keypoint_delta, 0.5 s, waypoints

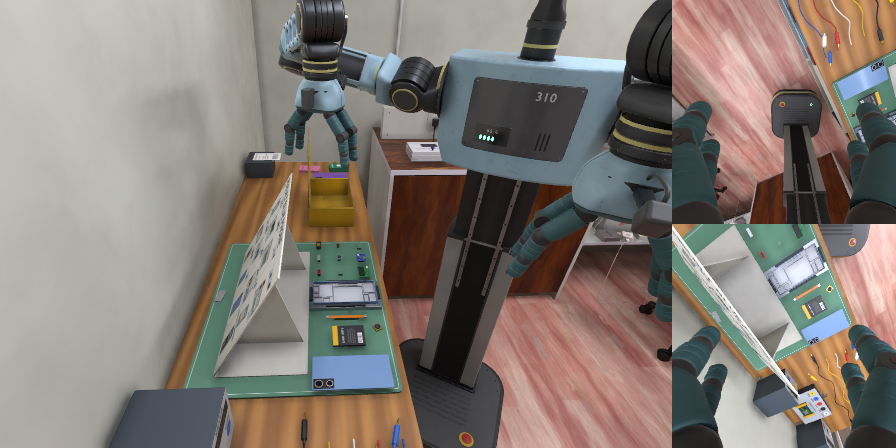R -25 257 661, 0 100 1, 89 0 -46, 103, tips 19 -59 132, 19 60 132, -19 60 132, -19 -60 132. L 265 245 290, 0 100 0, -89 0 46, 112, tips 19 66 131, 19 -66 131, -19 -66 131, -19 66 131. Base. Camera 676, 1 54 84, 100 -2 0

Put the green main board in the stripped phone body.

R521611498530494497466502551t500523488i500479491m500479491r500521491 L500500500 B500500500
